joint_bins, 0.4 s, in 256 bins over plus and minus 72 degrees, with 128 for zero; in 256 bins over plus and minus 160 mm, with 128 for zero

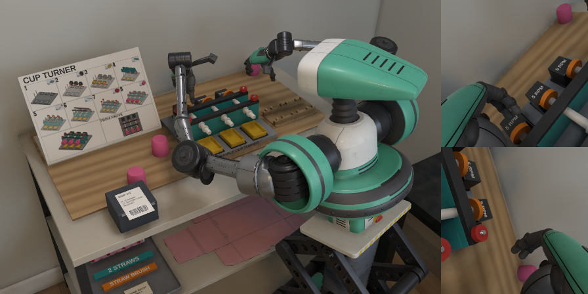R joints 112 57 -88 112 -123 80 -147, 581 -233 163, 15 -39 -91, 96 27 4, 79, tips 15 0 125, 24 94 126, 7 94 126, -10 40 66, -22 39 59. L joints 85 19 -43 74 61 -84 8, 650 47 165, -6 -11 -99, -83 55 -1, 50, tips 15 -14 124, 23 -79 126, 6 -79 125, -10 -40 66, -21 -39 59. Torso joints 184. Base. Camera -505 975 1064, 58 -54 -61, -68 -73 -1

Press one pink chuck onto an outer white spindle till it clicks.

124 133 119 113 115 96 93 210 128 128 128 128 128 128 128 128 128 128 128 128 128 128 128 122 126 124 140 109 128 168 133 128 128 128 128 128 128 128 128 128 128 128 128 128 128 128 129 128 128 128
